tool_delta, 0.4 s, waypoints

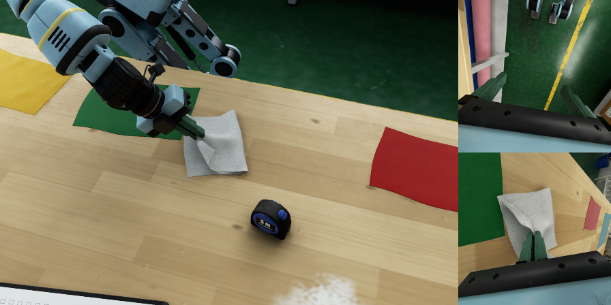R -81 763 679, 65 76 6, 76 -65 8, 3. L 241 564 1154, 0 100 0, 29 0 96, 110. Camera 802, -1 77 63, 100 2 0

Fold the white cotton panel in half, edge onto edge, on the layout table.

R501491504484500500521 L500500500
